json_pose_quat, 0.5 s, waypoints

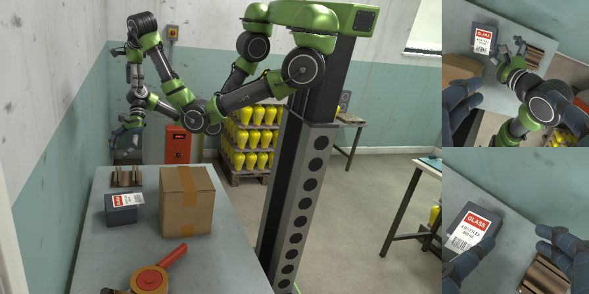R 623 -107 236, 52 27 -81, 62 -77 14, 50, tips 0 -34 145, 12 33 146, -12 33 146. L 569 -132 493, 6 -8 -100, 28 -96 9, 80, tips 0 49 146, 12 -48 147, -12 -48 147. Base. Camera 558 1038 785, -27 -87 -41, -96 25 11
{"right": {"position": [0.623, -0.107, 0.236], "rotation": [0.036, -0.890, -0.338, -0.303], "gripper": 0.050, "thumb": [0.000, -0.034, 0.145], "index": [0.012, 0.033, 0.146], "middle": [-0.012, 0.033, 0.146]}, "left": {"position": [0.569, -0.132, 0.493], "rotation": [0.042, 0.989, 0.141, 0.025], "gripper": 0.080, "thumb": [0.000, 0.049, 0.146], "index": [0.012, -0.048, 0.147], "middle": [-0.012, -0.048, 0.147]}, "base": [0.000, 0.000, 0.000]}

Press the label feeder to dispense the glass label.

{"right": {"position": [0.540, -0.101, 0.194], "rotation": [0.002, -0.702, -0.535, -0.469]}, "left": {"position": [0.570, -0.132, 0.493], "index": [0.012, -0.049, 0.147], "middle": [-0.012, -0.049, 0.147]}}
